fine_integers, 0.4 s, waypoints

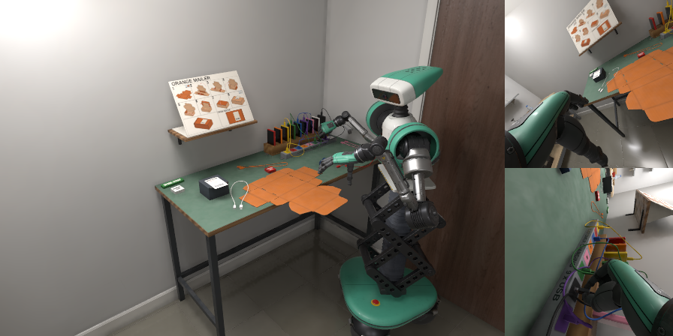R 304 -704 913, 42 -53 -74, 81 58 4, 0, tips 13 39 124, 16 58 125, 7 45 62, -10 43 56, -22 42 51. L 370 342 1129, 24 -13 -96, -84 46 -27, 96, tips 15 12 123, 21 -106 124, 4 -106 125, -13 -107 122, -28 -104 102. Base. Camera 599 1631 1763, 7 -91 -42, -100 -6 -4
30383,-70375,91319,11292,21640,-3855,0,1324,3903,12431,1610,5782,12540,687,4476,6232,-993,4320,5594,-2186,4208,5096,36969,34185,112863,-15214,25662,-3573,9600,1507,1201,12308,2111,-10566,12423,401,-10620,12530,-1255,-10690,12154,-2814,-10437,10222,0,0,0

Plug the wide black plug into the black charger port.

30331,-70350,91555,10857,21773,-3904,0,1616,5006,12106,1770,4658,12205,683,4482,6229,-1002,4339,5564,-2125,4129,5168,36972,34139,112884,-15212,25661,-3569,9600,1504,1199,12309,2112,-10566,12424,401,-10619,12530,-1257,-10691,12154,-2815,-10436,10223,-2,-6,-1
